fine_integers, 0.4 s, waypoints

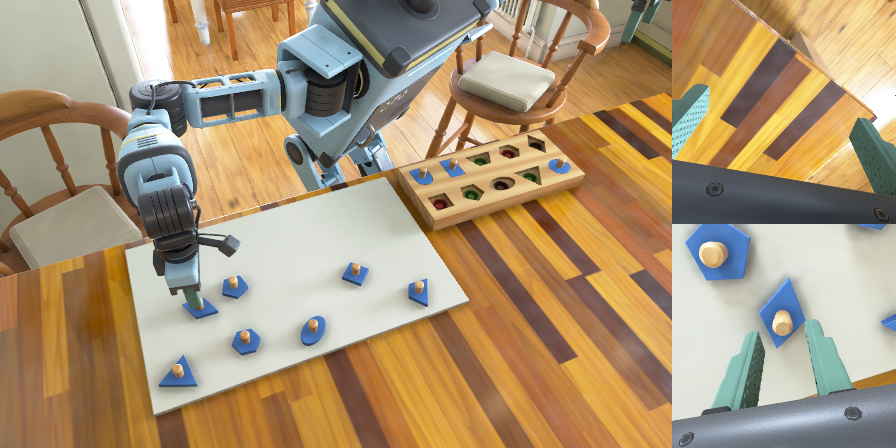R 193 -712 70, 0 0 -100, 81 -58 0, 33. L 463 401 245, 0 0 -100, 0 100 0, 110. Base. Camera 748 -934 853, -46 49 -74, 73 68 0
19264,-71201,6965,27897,14359,27,3306,46319,40053,24465,12,31374,26,11000,0,0,0

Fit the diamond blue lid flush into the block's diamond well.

19190,-71068,3559,27910,14357,12,3306,46317,40051,24463,12,31375,27,11000,-14,16,0
